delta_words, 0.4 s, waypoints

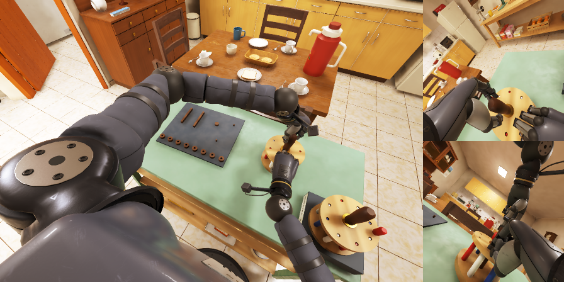R 251 579 367, 25 67 70, 23 -74 63, 0, tips 21 44 80, 17 47 124, 6 44 75, -10 40 66, -23 39 60. L 292 512 409, 0 100 0, -89 -1 -46, 35, tips 15 -22 124, 24 -72 125, 6 -72 125, -10 -41 66, -21 -39 60. Base. Head 39 52. Camera 672, 0 79 61, 100 0 0

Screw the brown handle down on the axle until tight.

R right 1t500500500i500500500m500499500r500500501l500499501 L right 2 away 1 ccw 49 close 1t500500500i500500500m500501500r500500500l500500500 B500500500
